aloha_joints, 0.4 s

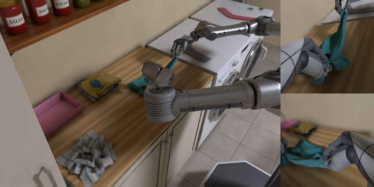R joints 50 53 -56 103 70 -36 56, 688 -101 118, -16 65 -74, 97 24 0, 0, tips 19 51 132, 26 62 136, 7 57 135, -11 53 132. L joints 67 62 -84 109 65 -30 35, 650 149 76, -8 -17 -98, -76 65 -5, 0, tips 19 -50 131, 18 -65 136, 5 -60 134, -11 -57 132. Torso joints 767. Base. Camera 54 969 915, 49 -56 -67, -76 -65 0
[1.166, 1.076, -1.464, 1.911, 1.131, -0.531, 0.618, 0.00, 0.019, -0.050, 0.131, 0.018, -0.065, 0.136, 0.005, -0.060, 0.134, -0.011, -0.057, 0.132, 0.871, 0.927, -0.980, 1.805, 1.218, -0.620, 0.984, 0.00, 0.019, 0.051, 0.132, 0.026, 0.062, 0.136, 0.007, 0.057, 0.135, -0.011, 0.053, 0.132, 0.767, 0.000, 0.000, 0.000]

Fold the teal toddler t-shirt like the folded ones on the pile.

[1.175, 1.098, -1.440, 1.914, 1.172, -0.523, 0.640, 0.00, 0.022, -0.078, 0.115, 0.021, -0.041, 0.125, 0.005, -0.051, 0.130, -0.011, -0.057, 0.132, 0.865, 0.930, -0.965, 1.813, 1.202, -0.607, 0.996, 0.00, 0.022, 0.079, 0.115, 0.020, 0.036, 0.124, 0.006, 0.048, 0.130, -0.011, 0.053, 0.132, 0.768, 0.000, 0.000, 0.000]
